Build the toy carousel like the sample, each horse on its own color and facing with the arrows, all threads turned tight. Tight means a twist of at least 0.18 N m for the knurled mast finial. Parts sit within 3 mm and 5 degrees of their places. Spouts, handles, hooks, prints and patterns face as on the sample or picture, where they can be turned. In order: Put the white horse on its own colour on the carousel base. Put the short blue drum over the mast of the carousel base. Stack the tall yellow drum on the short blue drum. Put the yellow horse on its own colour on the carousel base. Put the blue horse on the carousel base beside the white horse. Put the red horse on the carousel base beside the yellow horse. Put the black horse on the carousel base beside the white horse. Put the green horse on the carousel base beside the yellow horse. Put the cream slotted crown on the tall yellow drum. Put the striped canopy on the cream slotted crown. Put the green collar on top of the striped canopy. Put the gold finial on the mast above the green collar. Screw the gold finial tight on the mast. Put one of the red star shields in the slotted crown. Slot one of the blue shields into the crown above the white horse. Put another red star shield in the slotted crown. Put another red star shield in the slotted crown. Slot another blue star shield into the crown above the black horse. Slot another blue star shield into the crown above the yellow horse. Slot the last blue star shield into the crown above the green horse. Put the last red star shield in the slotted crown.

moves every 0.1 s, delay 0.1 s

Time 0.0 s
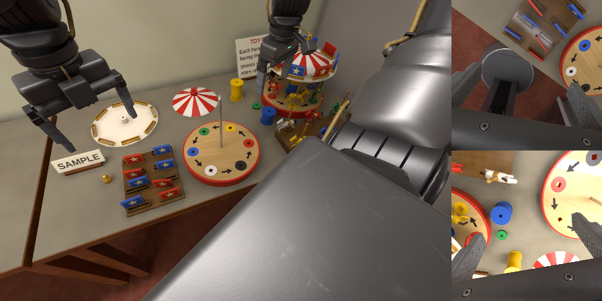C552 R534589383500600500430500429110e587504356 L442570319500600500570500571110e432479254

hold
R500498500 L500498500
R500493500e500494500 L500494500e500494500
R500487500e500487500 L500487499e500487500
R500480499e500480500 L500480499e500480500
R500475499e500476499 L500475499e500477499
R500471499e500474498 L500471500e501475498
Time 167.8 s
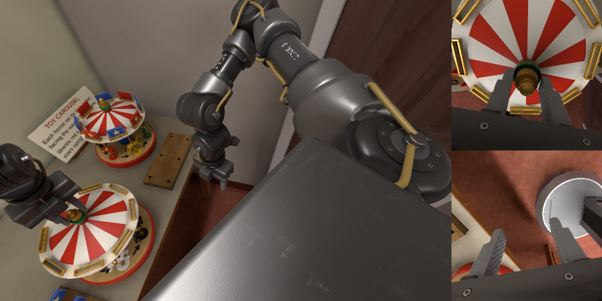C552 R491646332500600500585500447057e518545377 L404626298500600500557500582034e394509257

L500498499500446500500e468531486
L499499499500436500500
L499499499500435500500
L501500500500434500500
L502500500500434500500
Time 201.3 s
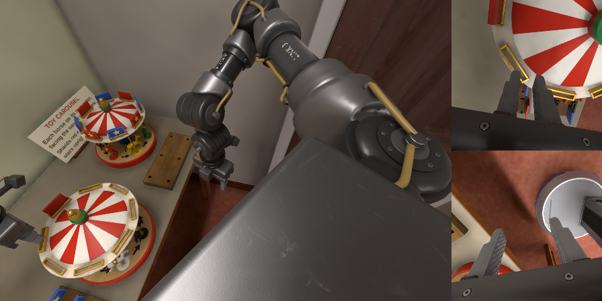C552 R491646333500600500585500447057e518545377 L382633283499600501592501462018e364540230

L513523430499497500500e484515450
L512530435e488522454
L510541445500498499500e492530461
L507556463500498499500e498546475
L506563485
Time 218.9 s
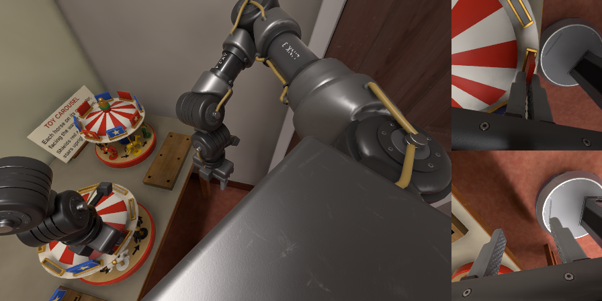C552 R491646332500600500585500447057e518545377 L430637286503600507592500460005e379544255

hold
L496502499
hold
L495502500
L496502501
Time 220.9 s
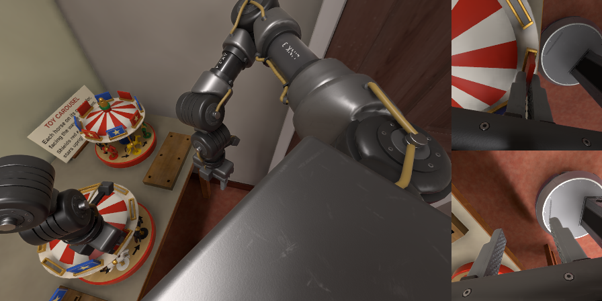C552 R491646332500600500585500447057e518545377 L431637286502600506591501459005e380544256

hold
L504501496
hold
L502502497500501500500
L501502498499501501500
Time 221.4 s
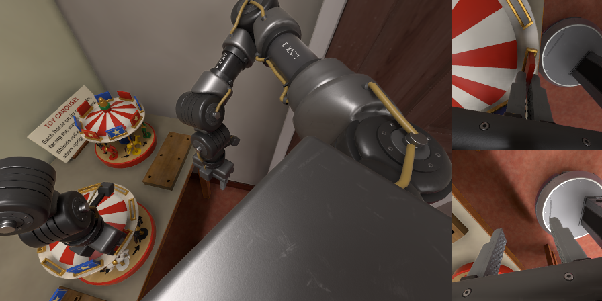C552 R491646332500600500585500447057e518545376 L431637286501600507591502460005e380544256

L500501498499500501500
L500500499499499501500
L499499500
L499498500500499500500
hold
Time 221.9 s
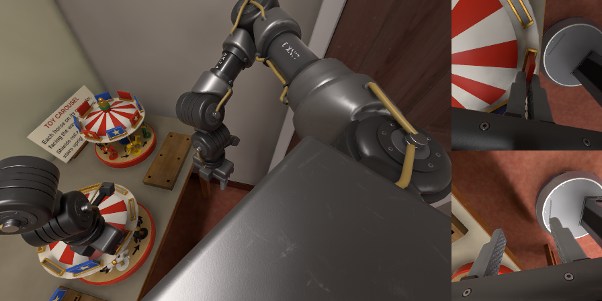C552 R491646332500600500585500447057e518545377 L431637286500600507592503460005e381544257

L500500500
hold
L500502500
L499503500500501500500
hold
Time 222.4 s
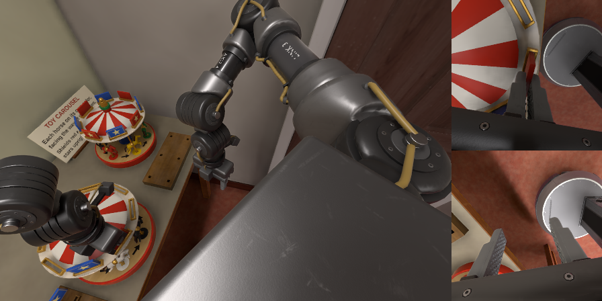C552 R491646332500600500585500447057e518545377 L431637286500600507592503461005e381544257

L499503500
hold
L499502500
L499502499
L498502498
L497502498
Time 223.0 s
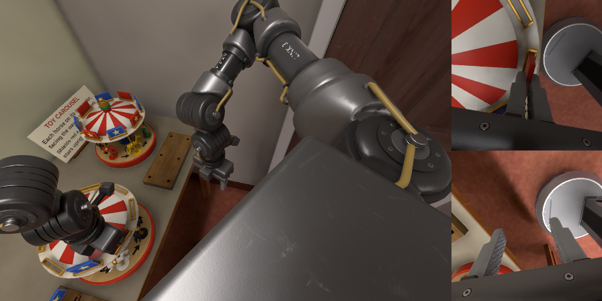C552 R491646332500600500585500447057e518545377 L430637286500600507591503460005e381544257

hold
L496502497
L495502497
L494502497
L495502497
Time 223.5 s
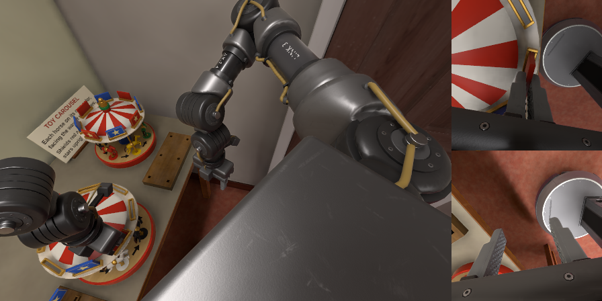C552 R491646332500600500585500447057e517545377 L430637286501600508592502460005e379545255

L497502498
L498501499500500501500
L500500500
L501499500
L501499501
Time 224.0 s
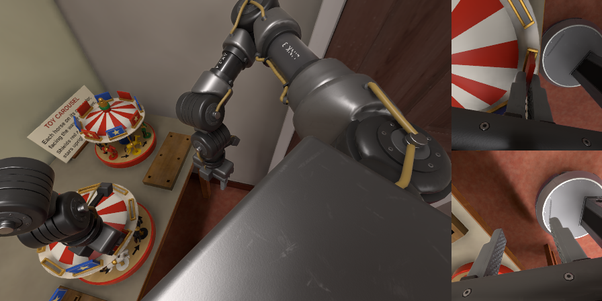C552 R491646332500600500585500447057e518545377 L430637286501600508591502460005e380545256

L502500501500501500500
L501501501
L501502500
L501502500
L501503500
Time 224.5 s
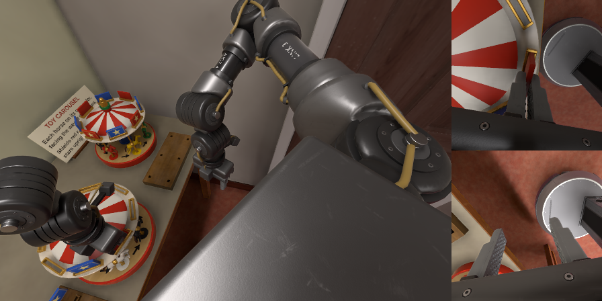C552 R491646332500600500585500447057e518545377 L431637286501600507591503459005e381545257

hold
L500502500
hold
hold
L499501501
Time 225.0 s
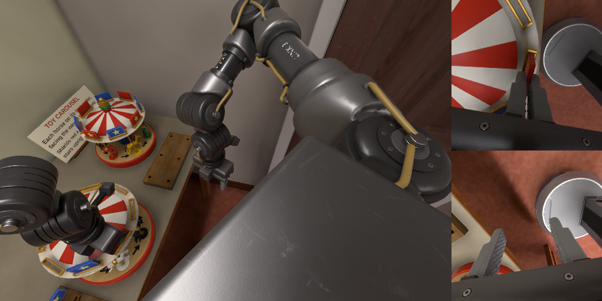C552 R491646332500600500585500447057e518545377 L431637286500600507591503459005e381545257

hold
L498502501
L498502502
L498502503
L497502504
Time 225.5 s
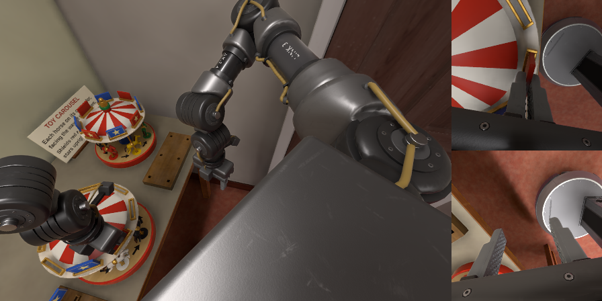C552 R491646332500600500585500447057e518545377 L430637286501600507591502459005e380545256

L497502505
hold
L498501505
L499499504
L499498503
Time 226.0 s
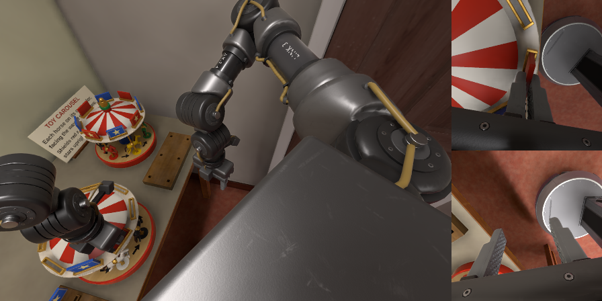C552 R491646333500600500585500447057e518545377 L430637287502600506591501459005e380545257

L500498502502499501500
L500499501
L500501501501498500500
L500502502
L500503502
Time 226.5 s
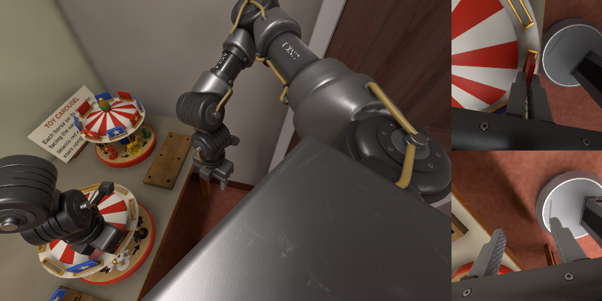C552 R491646332500600500585500447057e518545377 L431637286501600507592502461005e380545257

L500503502501500500500
L500503501
L500502500501501500500
hold
L499502499501501500500
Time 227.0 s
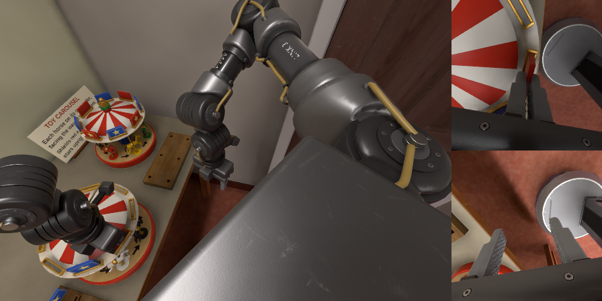C552 R491646332500600500585500447057e518545377 L431637286501600507592502460005e380545256

L499502500
L500502501
L501502502
hold
hold
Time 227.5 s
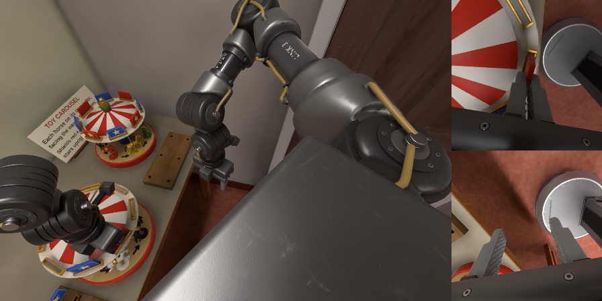C552 R491646333500600500585500447057e518545377 L431637286500600507591502460005e381545257

L502502503
L503501504
L504501504
L504502503
hold
L503501501
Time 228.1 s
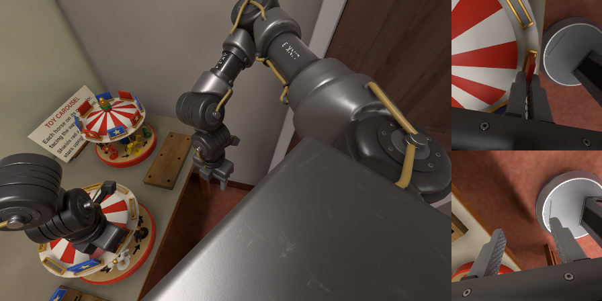C552 R491646333500600500585500447057e518545377 L431637287500600506592503460005e382545258

L502501500
L501501500501499498500
L500502499
L499501499
hold
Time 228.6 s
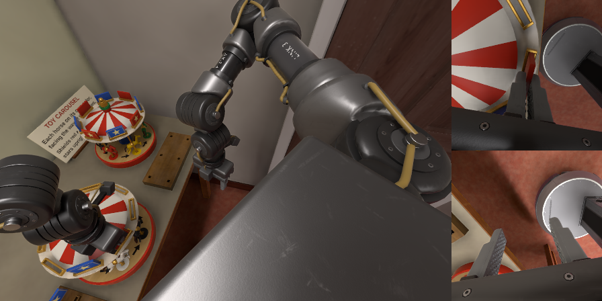C552 R491646332500600500585500447057e518545377 L431637286500600507592502460005e381545257

L499502499500501500500
hold
hold
L500502499
L500502498
L501502497
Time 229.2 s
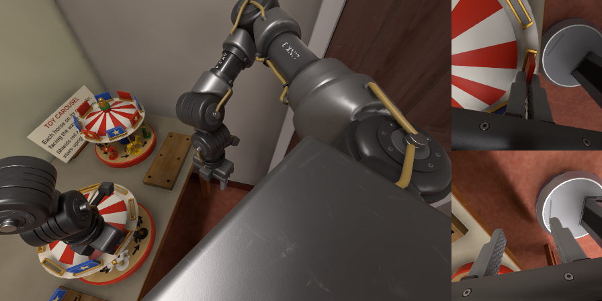C552 R491646332500600500585500447057e518545377 L431637286501600507592502460005e380545256

hold
L502502497
L502502495
L502502494
L503502494
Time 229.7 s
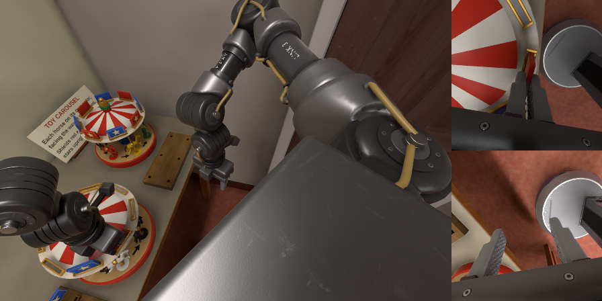C552 R491646332500600500585500447057e518545377 L431637286500600508592503460005e381545256

L503501495
L502500496
L501498497
L500499499499501499500
L500500500
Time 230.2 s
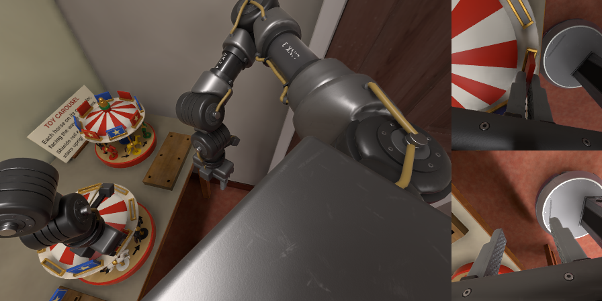C552 R491646332500600500585500447057e518545376 L431637286500600508592503460005e381545256

L500502500
L500503500
L500503499
hold
hold
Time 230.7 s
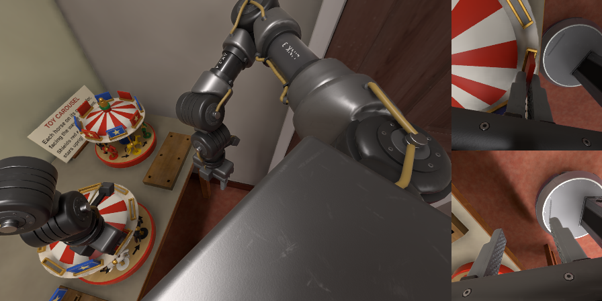C552 R491646332500600500585500447057e518545377 L431637286500600507591503459005e380545256

L500502500
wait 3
L499502499
L499501498
hold
L498502497
L497502497
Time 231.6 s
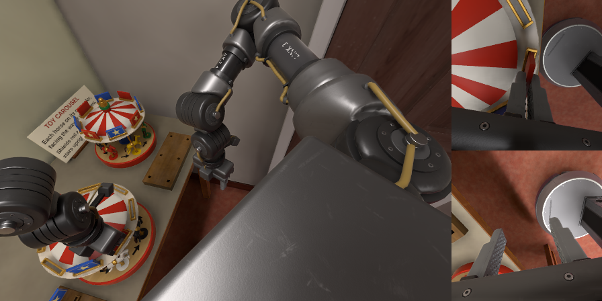C552 R491646332500600500585500447057e518545377 L431637286501600508591502459005e380545256

L496502496499499500500
hold
L495502495
L495502496
L496502497
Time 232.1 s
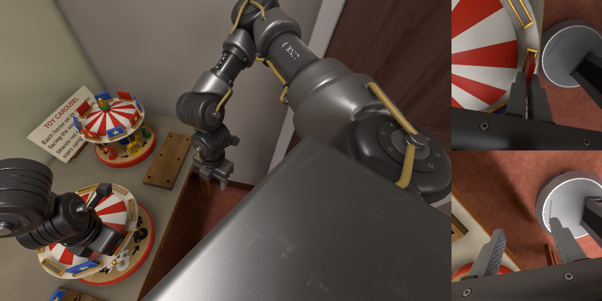C552 R491646332500600500585500447057e517545376 L430637285502600508592502460005e379545254

L497503498
L498503499
L499502500
L500502500
L500502501
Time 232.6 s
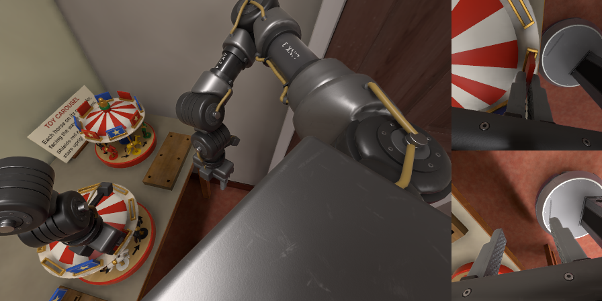C552 R491646332500600500585500447057e518545377 L430637286501600507592502460005e380545256

hold
hold
hold
hold
L500496501e499493499
L500491501e501486500
